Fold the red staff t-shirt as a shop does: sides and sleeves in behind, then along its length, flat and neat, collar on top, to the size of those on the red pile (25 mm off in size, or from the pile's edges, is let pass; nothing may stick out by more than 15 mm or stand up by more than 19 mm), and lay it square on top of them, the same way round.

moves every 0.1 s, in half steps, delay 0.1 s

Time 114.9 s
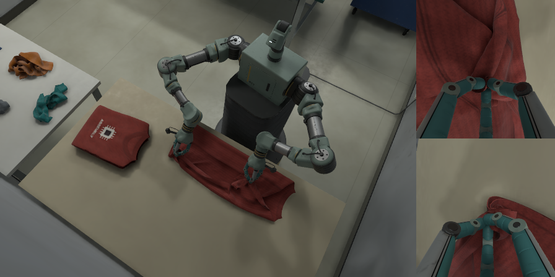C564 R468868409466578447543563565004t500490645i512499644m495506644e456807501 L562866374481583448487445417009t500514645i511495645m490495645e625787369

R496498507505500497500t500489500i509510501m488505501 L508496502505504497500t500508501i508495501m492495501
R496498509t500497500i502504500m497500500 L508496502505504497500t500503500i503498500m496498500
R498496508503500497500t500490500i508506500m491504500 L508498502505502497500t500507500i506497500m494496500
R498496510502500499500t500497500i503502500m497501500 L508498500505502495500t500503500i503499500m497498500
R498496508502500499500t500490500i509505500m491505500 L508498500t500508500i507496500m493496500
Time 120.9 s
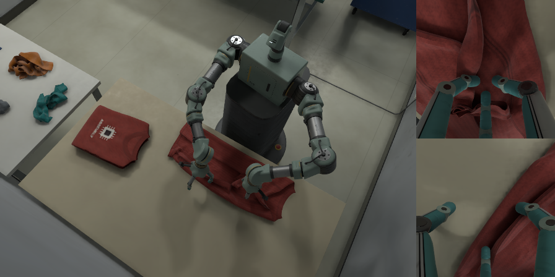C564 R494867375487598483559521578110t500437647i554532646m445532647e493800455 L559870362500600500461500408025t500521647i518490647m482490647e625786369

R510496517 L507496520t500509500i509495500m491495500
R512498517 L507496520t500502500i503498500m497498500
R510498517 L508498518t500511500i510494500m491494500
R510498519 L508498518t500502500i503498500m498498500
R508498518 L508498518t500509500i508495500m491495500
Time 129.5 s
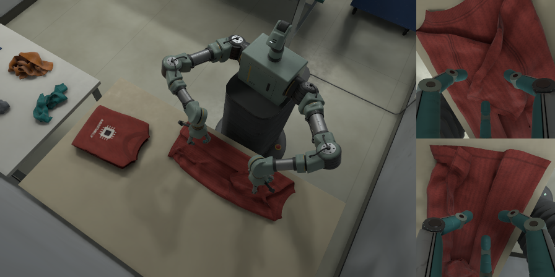C564 R495852423500600500576500565050t500467647i528516647m472517646e464787486 L571859367517599502460509409069t500543647i537479647m463478646e627778371

L523522489499502494500
L512544495
L509558498
L514546501
L521522505
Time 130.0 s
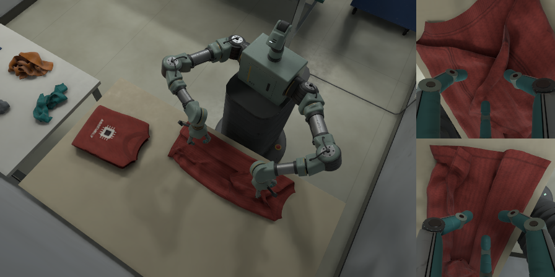C564 R495852423500600500576500565050t500467647i528516647m472517646e464787486 L575867364520598502459510409069t500543647i537479647m463478646e628781370

L527502507500500500500
L530496505e525512500
L530498505e525514500
L530498505
L528498505
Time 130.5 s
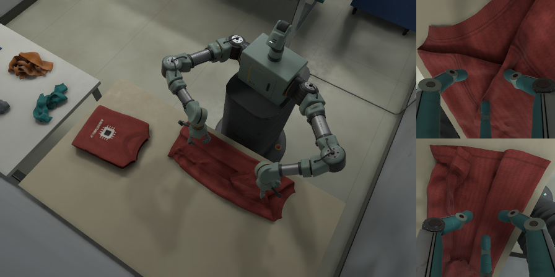C564 R495852423500600500576500565050t500467647i528516647m472517646e464787486 L582869365520598502459510409069t500543647i537479647m463478646e635785370

L528496505
L530496505
L530498505
L530498505
L528498505e522510503
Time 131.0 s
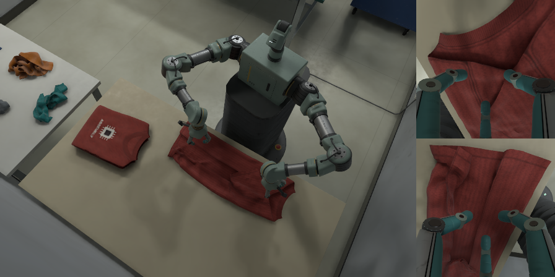C564 R495852423500600500576500565050t500467647i528516647m472517646e464787486 L588869365520598502459510409069t500543647i537479647m463478646e642785371

L528496505e524514504
L530496505e526516504
L530496505e530514505
L528494505
L519478496
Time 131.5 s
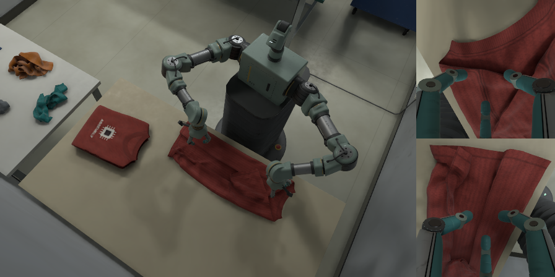C564 R495852423500600500576500565050t500467647i528516647m472517646e464787486 L595869366520598502459510409069t500543647i537479647m463478646e649788373

L509460490
L500444484
L498440483
L498440481
L500444484
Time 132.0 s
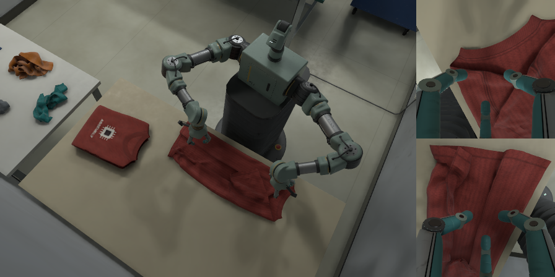C564 R495852423500600500576500565050t500467647i528516647m472517646e464787486 L596860363520598502459510409069t500543647i537479647m463478646e651784374

L498460489
hold
L500492500
hold
hold
B500500501
